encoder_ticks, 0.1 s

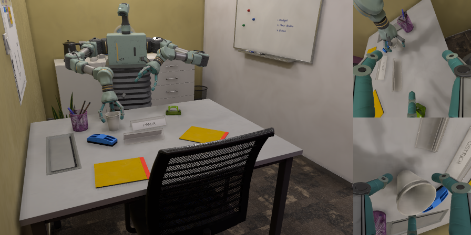R joints 84 22 -96 70 96 -74 76, 672 -112 65, 33 11 -94, 94 -7 32, 93, tips 0 -54 146, 47 27 146, -47 27 146. L joints 69 53 -68 139 -138 68 -85, 440 77 209, 43 -64 -63, -87 -48 -11, 138, tips 0 77 147, 66 -38 147, -66 -38 147. Torso joints 305. Base. Camera 2159 -44 625, -92 18 -36, 19 98 0
3000,2297,959,2849,3144,1201,2916,93,0,-54,146,47,27,146,-47,27,146,2833,2655,1273,3630,479,2816,1080,138,0,77,147,66,-38,147,-66,-38,147,305,0,0,2048

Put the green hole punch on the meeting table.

3026,2301,952,2860,3169,1186,2923,93,0,-55,146,47,27,146,-47,27,146,2894,2665,1249,3546,605,2877,996,138,0,77,147,67,-39,147,-67,-39,147,303,0,0,2048
